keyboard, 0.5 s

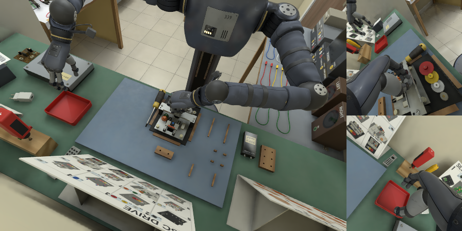R -327 544 475, 0 100 0, -34 0 -94, 60, tips 15 9 125, 24 84 126, 6 84 126, -10 40 66, -22 39 59. L 86 625 428, -2 100 2, 93 3 -38, 6, tips 15 -33 124, 24 -53 125, 6 -56 125, -10 -42 59, -22 -41 53. Camera 708, 9 84 54, 99 -10 0

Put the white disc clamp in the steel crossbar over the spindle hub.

L> z7 thumb -1 9 1 index 1 -7 1 middle 0 -6 1
